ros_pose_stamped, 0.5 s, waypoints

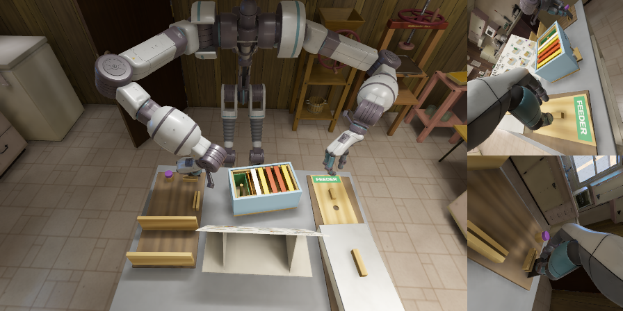R 517 -256 77, -50 2 -87, -9 -100 3, 0, tips 30 43 154, 30 77 156, 8 42 104. L 567 364 150, 22 14 -97, -47 88 2, 31, tips 21 -32 153, 30 -84 155, 6 -84 154. Base. Camera 1238 -70 954, -68 0 -73, 1 100 0
right_pose: {position: {x: 0.5166, y: -0.2563, z: 0.0766}, orientation: {x: 0.965, y: -0.049, z: -0.259, w: 0.004}}
right_gripper: {position: 0.0000}
right_thumb: {thumb_x: 0.0300, thumb_y: 0.0426, thumb_z: 0.1538}
right_index: {index_x: 0.0304, index_y: 0.0766, index_z: 0.1563}
right_middle: {middle_x: 0.0079, middle_y: 0.0420, middle_z: 0.1039}
left_pose: {position: {x: 0.5674, y: 0.3636, z: 0.1504}, orientation: {x: -0.241, y: 0.962, z: 0.041, w: 0.124}}
left_gripper: {position: 0.0314}
left_thumb: {thumb_x: 0.0214, thumb_y: -0.0319, thumb_z: 0.1532}
left_index: {index_x: 0.0297, index_y: -0.0836, index_z: 0.1547}
left_middle: {middle_x: 0.0060, middle_y: -0.0838, middle_z: 0.1542}
base: {forward: 0.0000, left: 0.0000, turn_left: 0.000}

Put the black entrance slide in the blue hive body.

right_pose: {position: {x: 0.5159, y: -0.2442, z: 0.1821}, orientation: {x: 0.967, y: 0.007, z: -0.255, w: 0.017}}
right_thumb: {thumb_x: 0.0306, thumb_y: 0.0478, thumb_z: 0.1523}
right_index: {index_x: 0.0309, index_y: 0.0732, index_z: 0.1560}
right_middle: {middle_x: 0.0079, middle_y: 0.0421, middle_z: 0.1039}
left_pose: {position: {x: 0.5673, y: 0.3637, z: 0.1508}, orientation: {x: -0.241, y: 0.961, z: 0.041, w: 0.125}}
left_gripper: {position: 0.0310}
left_thumb: {thumb_x: 0.0218, thumb_y: -0.0324, thumb_z: 0.1528}
left_index: {index_x: 0.0296, index_y: -0.0834, index_z: 0.1548}
left_middle: {middle_x: 0.0060, middle_y: -0.0840, middle_z: 0.1543}
